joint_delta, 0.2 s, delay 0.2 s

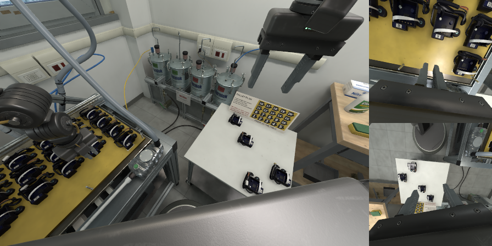R joints 161 36 -112 127 -74 58 -157, 330 -237 1307, 0 0 -100, 42 91 0, 62. L joints 112 49 -121 133 -72 -3 38, 406 333 983, 7 5 -100, 73 -68 1, 14. Torso joints 776. Base. Head -9 51. Camera 124 -11 1466, 62 -10 -78, -16 -99 0

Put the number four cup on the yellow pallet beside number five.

R501501500501499500499500 L546415546531488585714500 B500500500 E499500
